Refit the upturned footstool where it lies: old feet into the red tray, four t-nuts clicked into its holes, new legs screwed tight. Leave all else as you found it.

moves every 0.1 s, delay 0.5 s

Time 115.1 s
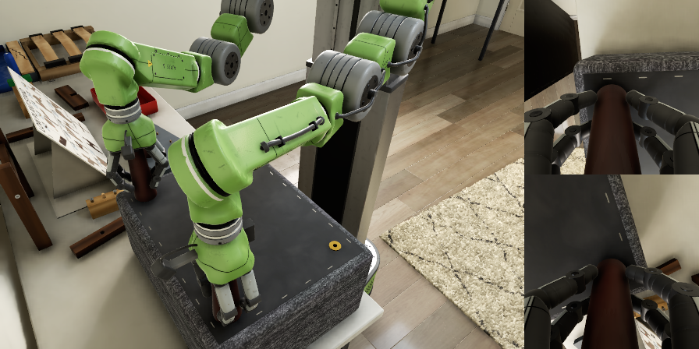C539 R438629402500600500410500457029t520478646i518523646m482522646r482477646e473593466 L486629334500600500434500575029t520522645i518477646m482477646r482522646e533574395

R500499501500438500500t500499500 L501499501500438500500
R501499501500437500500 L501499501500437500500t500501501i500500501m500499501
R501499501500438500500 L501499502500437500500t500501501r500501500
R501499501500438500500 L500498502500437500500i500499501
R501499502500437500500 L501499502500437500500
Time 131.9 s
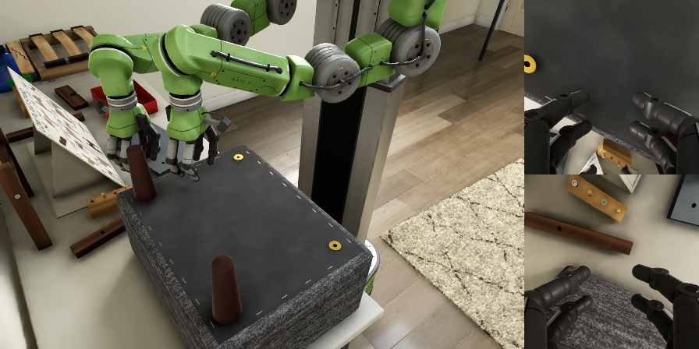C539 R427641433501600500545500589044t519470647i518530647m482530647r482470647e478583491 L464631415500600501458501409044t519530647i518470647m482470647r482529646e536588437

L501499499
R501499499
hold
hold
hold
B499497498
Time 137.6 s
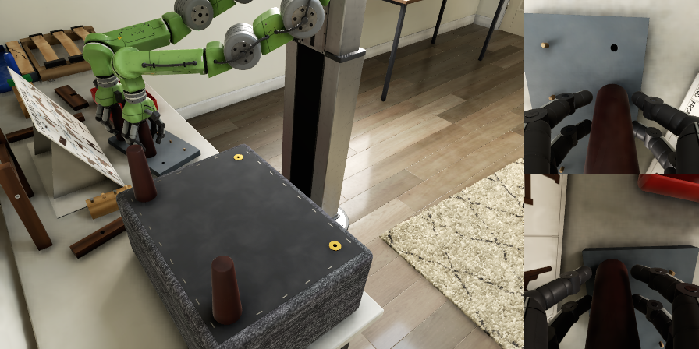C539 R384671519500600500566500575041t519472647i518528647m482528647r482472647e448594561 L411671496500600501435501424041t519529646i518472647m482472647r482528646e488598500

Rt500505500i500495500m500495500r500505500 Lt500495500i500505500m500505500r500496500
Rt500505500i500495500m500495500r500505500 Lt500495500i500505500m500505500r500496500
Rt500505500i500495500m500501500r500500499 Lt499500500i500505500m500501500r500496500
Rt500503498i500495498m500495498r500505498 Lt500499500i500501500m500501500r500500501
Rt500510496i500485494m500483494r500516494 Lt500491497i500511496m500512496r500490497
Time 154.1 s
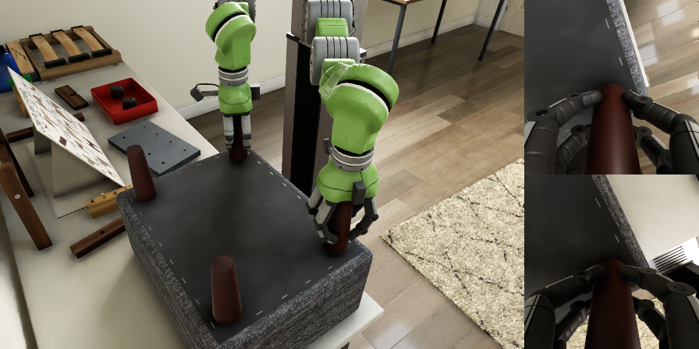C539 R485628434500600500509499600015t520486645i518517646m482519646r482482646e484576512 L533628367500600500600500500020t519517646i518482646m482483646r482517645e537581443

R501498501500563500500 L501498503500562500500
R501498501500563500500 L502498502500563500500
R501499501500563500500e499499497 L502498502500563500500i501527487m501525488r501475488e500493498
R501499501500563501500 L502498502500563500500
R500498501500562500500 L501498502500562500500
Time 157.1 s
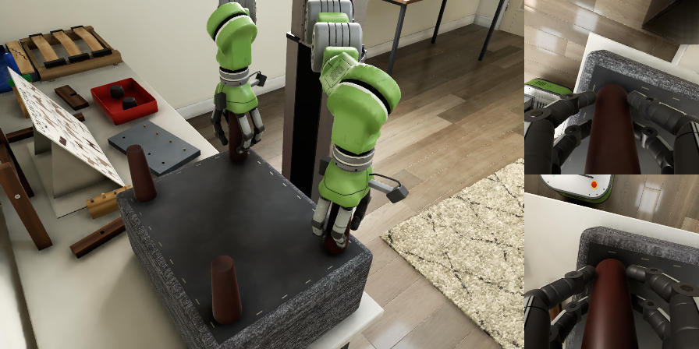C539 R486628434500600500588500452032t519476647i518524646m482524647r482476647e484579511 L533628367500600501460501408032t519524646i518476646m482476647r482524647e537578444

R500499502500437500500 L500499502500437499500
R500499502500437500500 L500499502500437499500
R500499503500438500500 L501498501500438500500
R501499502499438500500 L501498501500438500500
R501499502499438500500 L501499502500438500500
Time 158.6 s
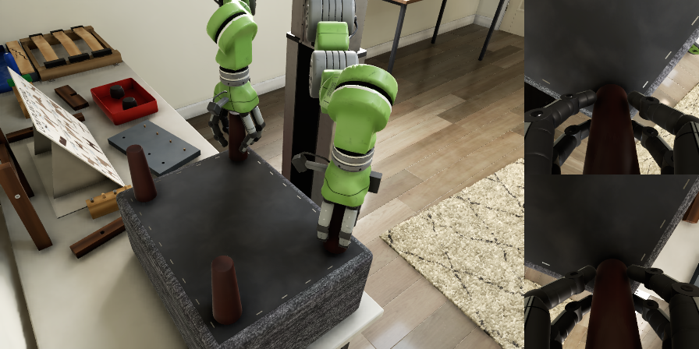C539 R486628434500600500403500526029t519478647i518523647m482523647r482477647e484570512 L533628367500600501518499598029t518523647i518477646m482477647r482523647e537590440

R500500502500558500500t500515494i500480491m500476490r500521491 L501499502499559500500t500483492i500526488m500525489r500475487
R500499502500563500500t500515494i500480491m500477490r500521491 L500499502499563500500t500486494i500522491m500520492r500478490
R501499502500563500500t499516493i500478490m500475489r500524489 L500498502500563500500t499484493i500525489m500522490r500477489
R501499502499563500500t499518492i500475488m500472487r500527487 L500498502500562500500t499483493i500527487m500525489r500474488
R501499502500563500500t499518492i500473487m500471486r500528487 L500498502500563500500t499482492i500529486m500526488r500473487
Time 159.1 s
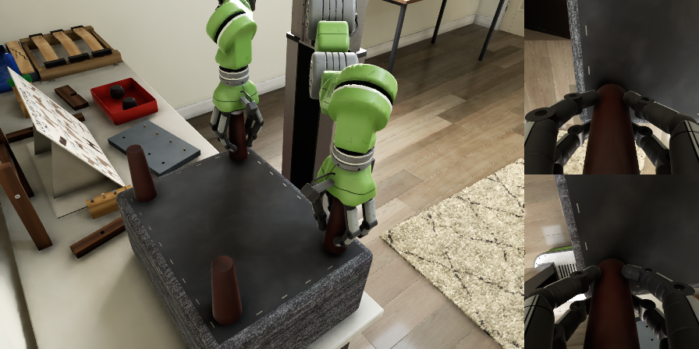C539 R486628434500600500406500465020t519482646i518518647m482519647r482481647e484568512 L533628367500600501457499590022t519519646i518480646m482481646r482518647e537590440

R501499502500562500500 L500498503500562500500
R501499502500562501500 L500498503500562500500
R501499502500562501500 L500498503500562500500
R501499502500563500500 L500498503500563500500
R501499502499562500500 L500498503500563500500
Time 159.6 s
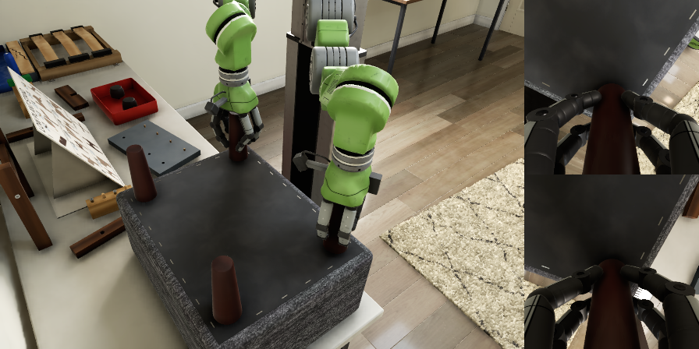C539 R486628434500600500428500569017t519484646i518517646m482518646r482482646e484573512 L533628367500600500563500578020t520517646i518481646m482483646r482516646e537587442

R501499502500563500500 L500498503500563500500
R501499502500563500500 L501498503500563500500
R501499502500562500500 L501498503500562500500
R501499502500562500500 L501498503500562500500
R501499501500563500500e500501497 L501498503500562500500e500480501
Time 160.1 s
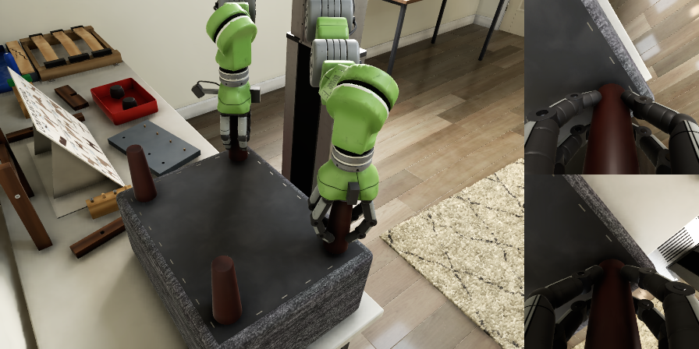C539 R486628435500600500531500595017t519484646i518517646m482518646r482483646e484577512 L533628367500600500597500477019t520517646i518482646m482483646r482517646e537583443

R501499501500563500500 L501498502500562500500
R501499501500563500500 L501498502500563500500
R501499501500562500500 L501498502500563500500
R501499501500562500500 L501498502500563500500
R500499501500563500500e500499498 L501498502499562500500t498482492i501528486m501525488r501472486e500497499
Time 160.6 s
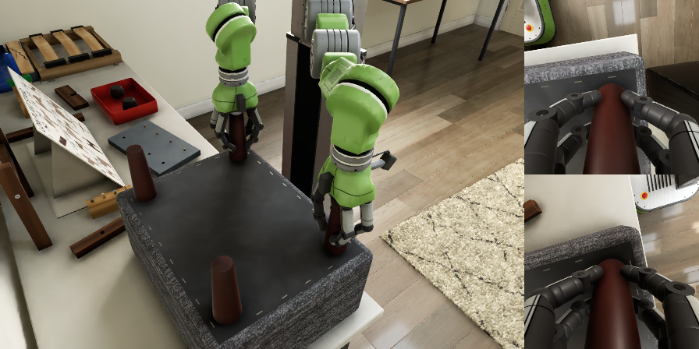C539 R486628435501600500599499514017t519484646i518517646m482518646r482482646e484579511 L533628367500600500522500402019t520517646i518482646m482483646r482517646e537577444

R500499502500563500500 L501498502499562500500i501528486m501525488r501472486e500500499
R500499502500562500500t499513495i500481492m500479492r500520492e500502498 L501498502500563500500t499487495i501521491m501518492r501480491e500503498
R500499502500562500500t500504499i500494498m500493498r500506498 L501498501500563500500t500496499i500506498m500505498r500494498
R500499502500557500500t500499500i500501500m500501500r500499500 L501498501500557500500t500501500i500499500m500499500r500501500
R500499502500536500500t500499500i500501500m500501500r500499500e500497498 L501499502499535500500t500501500i500499500m500499500r500501500e500498499
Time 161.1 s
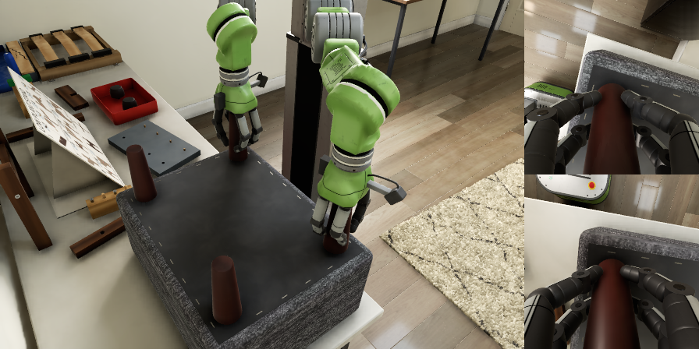C539 R486628435500600500555500417017t519484646i518517646m482518646r482482646e484580511 L533628367500600501421500439019t520517646i518482646m482484646r482517646e537572445

Rt500498500i500501500m500501500r500499500 L500499502499513500500t500502500i500499500m500498500r500501500
Rt500498500i500502500m500502500r500498500 L500499502500502500500t500502500i500498500m500498500r500501500
Rt500497500i500504500m500503500r500497500 Lt499503500i500497500m500497500r500503500
Rt500497499m500504499r500497499 Lm500497500
Rm500502499 Lt500501500i500499500m500498500
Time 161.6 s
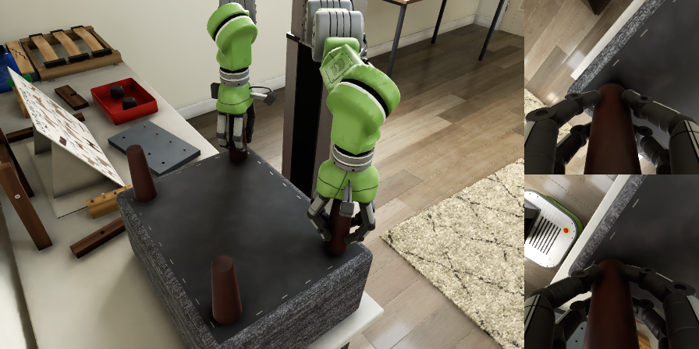C539 R486628435500600500455500411021t520482646i518519646m482520647r482481646e484581510 L533628367500600501407500538023t520519646i518480646m482482646r482519646e537571445

R501499502500494500500t499499500m500501500r500499500 L500499502500494500500m500498500r500502500
R501499502500473500500t499499501i500501500 L501499502500473500500t499501500
R500498502499451500500t499499501 L501499502500451500500i500499500
R500499502499440500500 L500499502500440500500m500499500r500501500
R500499502500437500500t500499500 L500499502500437500500
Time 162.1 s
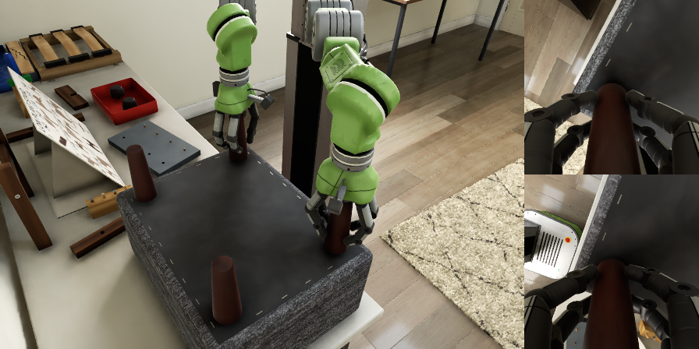C539 R486628434500600500451500413029t520478646i518523646m482523646r482477646e484581510 L533628367500600500409500542030t519523646i518477646m482478646r482522647e537571445

R500499502500437500500 L500498501500437500500t500501500
R500499502500438500500 L500499501500438500500
R500499503500438500500 L500499501500438499500
R500498502500437500500 L500499502500437499500
R500499502500437500500 L500498502500438500500
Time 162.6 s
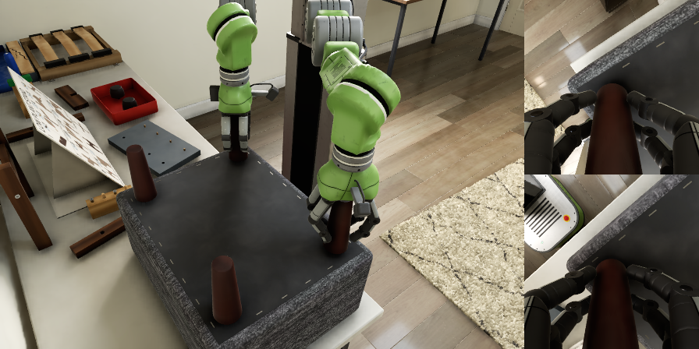C539 R486628434500600500518500402031t518477647i518524647m482524646r482476646e484580511 L533628367500600500403500474031t519523646i518476646m482477646r482524647e537575444

R500499502500438500500 L501498502500438500500
R501499502500438500500 L501499502500437500500
R501499502500437500500 L500499502500437500500
R501499502500437500500 L500499501500438500500
R500499502499437500500 L500498501500438500500
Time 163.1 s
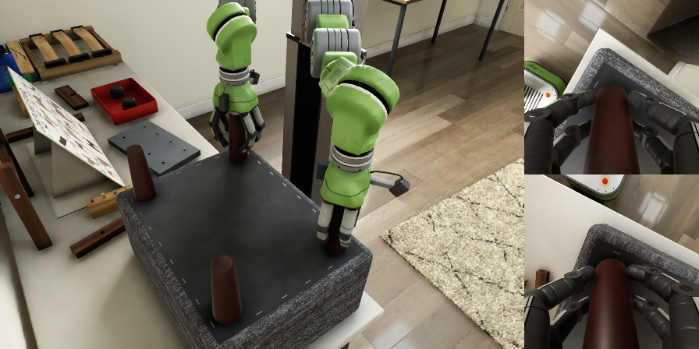C539 R486628434500600500596500474032t519476646i518524647m482524646r482476646e484579511 L533628367500600500482500402033t519524646i518476646m482476646r482524647e537581443

R500499502499437500500e500498500 L501499502500437500500e500503497
R500499503500438500500 L500499502500437500500
R500499503500438500500 L500499502500438500500
R500499502500437500500 L500498502500438500500
R500499502500437500500 L501499502500438500500
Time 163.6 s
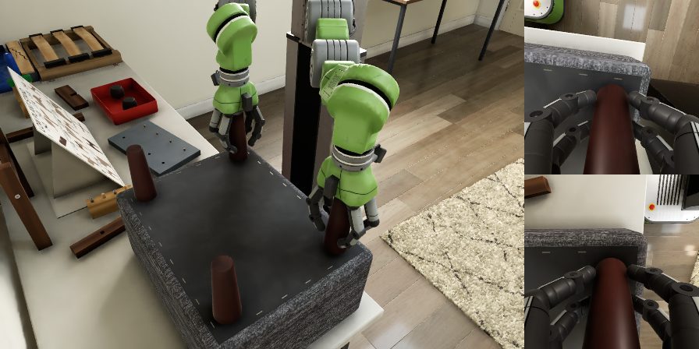C539 R486628434500600500565500576032t519476646i518524647m482524646r482476646e484576511 L533628367500600500581500441033t519524646i518476646m482476646r482524647e537586442

R500499502499437500500 L501499502500437500500
R500499502499438500500 L500499502500437500500
R500499502500438500500t500503500i500497500m500497500r500503500 L500498502500438500500t500497500i500503500m500502500r500497500e500501496
R500499502500437500500t500505500i500495500m500496500r500504500 L500498502500438500500t500496500i500505500m500504500r500495500
R500499502500437500500m500496500r500504500 L501498502500437500500t500496500r500495500
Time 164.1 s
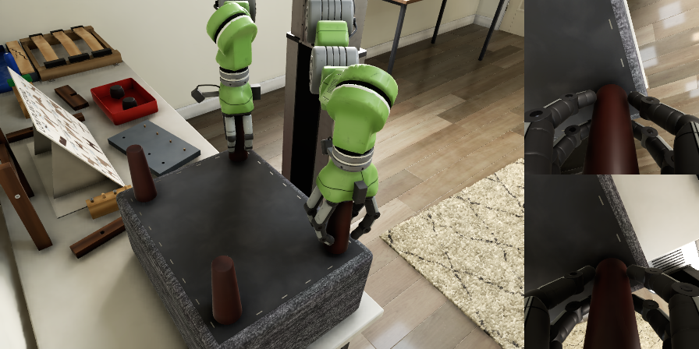C539 R486628435500600501460500592032t519476646i518524647m482524646r482476646e484573512 L533628367500600500588500547033t519524646i518476646m482476646r482524647e537589441

R500500502500437500500t500505500i500495500m500501500r500504500e500495499 L500499502500437500500t500496500i500505500m500504500r500495500e500501498
R501498501500449499500t500501500i500498500m500499500r500501500 L500498502500449500500t500496500i500499500m500504500r500499500
R500499502500492500500t500508497i500487495m500486496r500513496 L500499502500492500500t500501500i500499500m500501501
R500499503500536500500t500515494i500477490m500474490r500524490 L501499502499536500500t500493498i500512496m500510497r500487496
R500499502500559500500t500513495i500481492m500479492r500521492 L501499502499559500500t500485494i500524491m500521491r500476490
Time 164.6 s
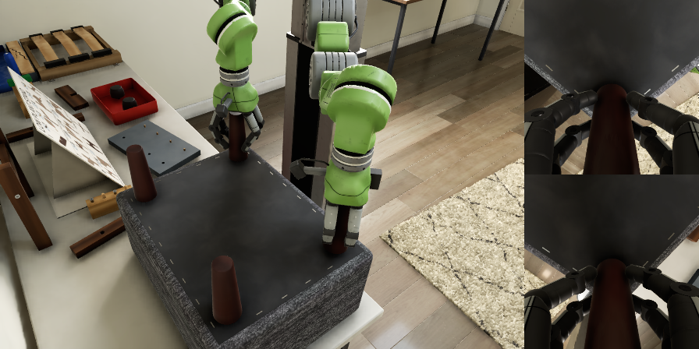C539 R486628435500600500400500504025t519479646i518521647m482521646r482479646e484569512 L533628367500600500496500600026t519521646i518479646m482479646r482521647e537591440

R500499502500563500500t499512495i500481492m500479491r500520491 L500498502500562500500t500479491i500529486m500528486r500469485
R501499502500563500500t499514494i500478490m500477490r500523490 L500498502500563500500i500528487
R501499502499563501500t499516493i500475489m500474488r500526488 L500498502500563500500t499483492
R501499502500563500500t499516492i500474487m500473487r500527487 L500498502500563500500
R501499502500563500500 L500498502500563500500i500528487
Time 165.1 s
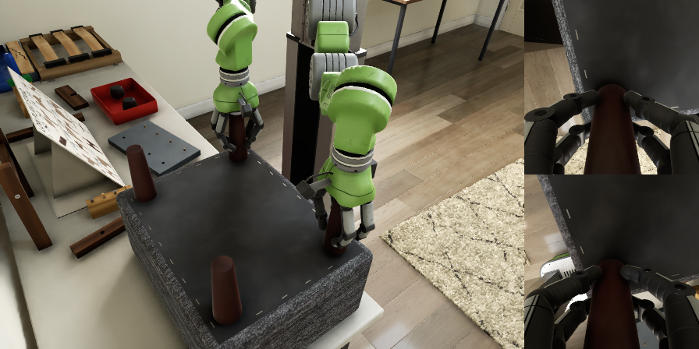C539 R486628434500600500401500486018t519483646i518517646m482518646r482482646e484570512 L533628367500600500478500598022t519519646i518481646m482482646r482518647e537590441

R501499502500562500500 L500498503500562500500
R501499502500562501500 L501498503500562500500
R501499502500562500500 L500498503500562500500
R501499502499563500500 L500498503500563500500
R501499502499563501500 L501498503500563500500
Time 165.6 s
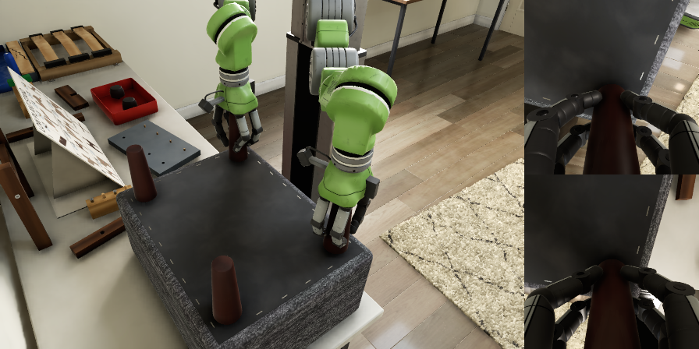C539 R486628434501600500445500583017t519484645i518517646m482518646r482482646e484574512 L533628367500600500579500562018t520516645i518482646m482483646r482517646e537587442

R501499502500563501500 L501498503500563500500
R501499501500562500500 L501498502500562500500
R501499501500562500500 L501498502500562500500
R501499501500563500500 L501498502500563500500
R501499501500563500500 L501498502500563500500
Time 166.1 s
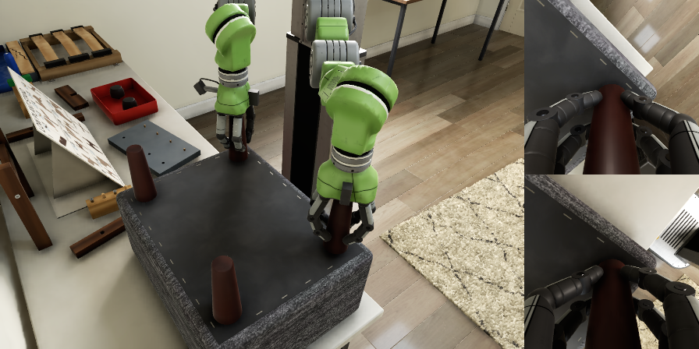C539 R486628435501600500551500586017t519484645i518517646m482518646r482482646e484578512 L533628367500600500590500456018t520516645i518482646m482483646r482517646e537584443

R501499501500563500500 L501498502500562500500
R501499501500562501500e500500498 L501498502500562500500e500483501
R500499501500562500500 L501498502500563500500
R500499501500563500500 L501498502499563500500
R500499501500563500500 L501498502499563500500
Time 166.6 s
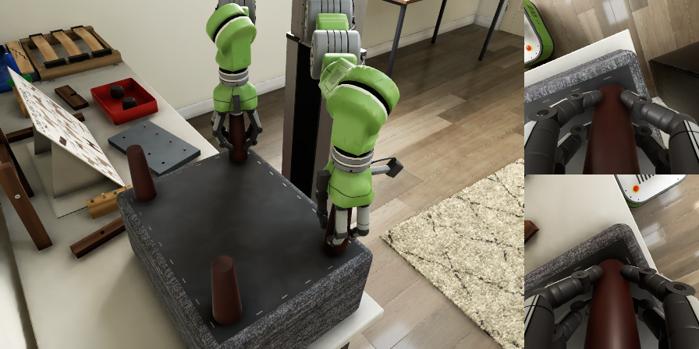C539 R486628435501600500600500491017t519484645i518517646m482518646r482482646e484579511 L533629367500600500499500400018t520516645i518482646m482483646r482517646e537579443

R500499502500563500500t499512495i500482492m500481492r500519492e500499498 L501498502500563500500t499488495i501520492m501519492r501479491e500497498
R500499502500562500500t500503499i500494498m500494498r500506498 L501498502500562500500t500496499i500506498m500506498r500494498
R500499502500557500500t500499500i500501500m500501500r500499500 L501498502500556500500t500501500i500499500m500499500r500501500e500497498
R500499502500536500500t500499500m500501500r500499500 L501498502500535500500t500501500i500499500m500499500r500501500
Rt500499500i500502500m500501500r500499500 L500498502500514500500t499501500i500499500m500498500r500501500
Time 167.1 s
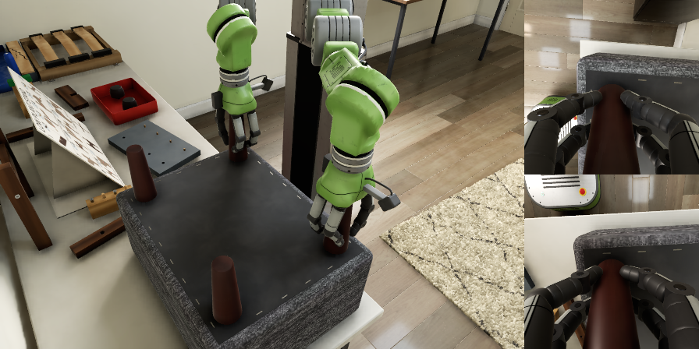C539 R486628435500600500535500406017t519484645i518517645m482518646r482482646e485580511 L533629367500600500409500457018t520516645i518482646m482483646r482517646e537572445

Rt500498500i500502500m500502500r500498500 Lt499502500i500498500m500498500r500501500
Ri500502500m500502500r500498500 Lt500503500i500497500m500497500r500502500
Rt500498500i500502500m500502500 Lt500503499r500502499
R501499502499494500500 L501499502500494500500
R500499502499473500500t500500499 L501499502500472500500t499501500m500499500r500502500
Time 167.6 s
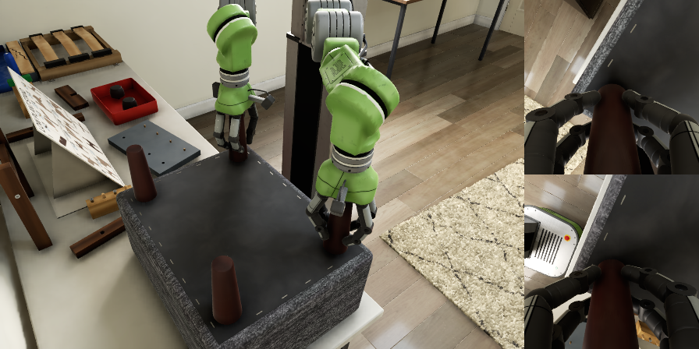C539 R486628434500600501451500413022t519481646i518519646m482520646r482479646e484581510 L533628367500600500409500542023t520519646i518480646m482481646r482520647e537571445

R500498502500451500500t500499500i500502500 L500499502500450500500t499501501m500499500
R500498502500440500500m500501500 L500499502500440500500t499501501m500498500
R500499502500437500500t499498501r500499500 L500499501500438500500i500499500r500501500
R500500503500437500500 L501499501500437500500
R500499502500437500500i500501501 L500499502500437500500t500501500
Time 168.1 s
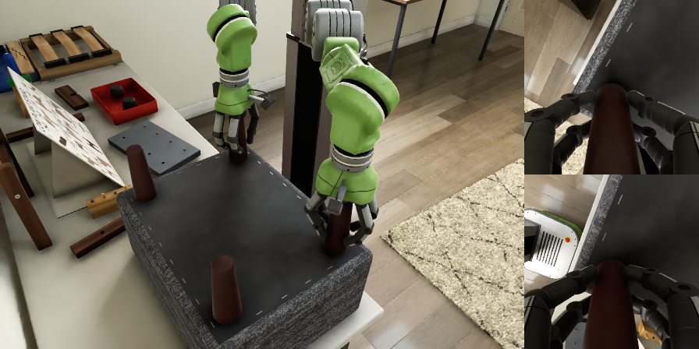C539 R486628434500600500457500410027t519479646i518521646m482522646r482477646e484582511 L533628367500600500407500536030t520522645i518477646m482478646r482522646e537572445

R500499502500437500500t500499500m500501500 L500499502500437499500
R500499502500437500500 L500498502500438499500
R501499502500438500500 L500498502500438500500
R501498502500438500500 L500499502500438500500
R500499502500437500500 L500499501500437500500
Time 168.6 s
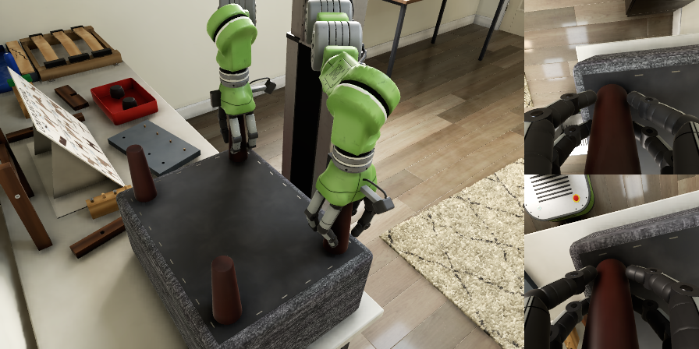C539 R486628434500600500559500419030t518477646i518523646m482523646r482477646e484581511 L533628367500600500424500435032t519524646i518476646m482476646r482524646e537578444

R500499502500437500500 L501499501500437500500
R500499502499438500500 L501499502500438500500
R500499502499438500500 L500499502500438500500
R500499503500438500500 L500498502500438500500
R500498502500438500500 L500498502500438500500
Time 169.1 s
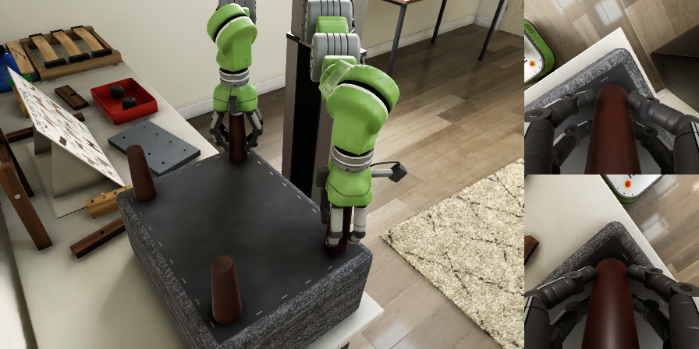C539 R486628434500600500598500518032t518476646i518524647m482524646r482476646e484578511 L533628367500600500526500404033t519524646i518476647m482476646r482524646e537583443

R500499502500437500500 L500499502500437500500
R500500502500437500500 L500499502500438500500
R500499502500438500500 L500498501500438500500
R501499502500438500500 L501499502500438500500
R501499502499437500500 L501498502500437500500e500501497
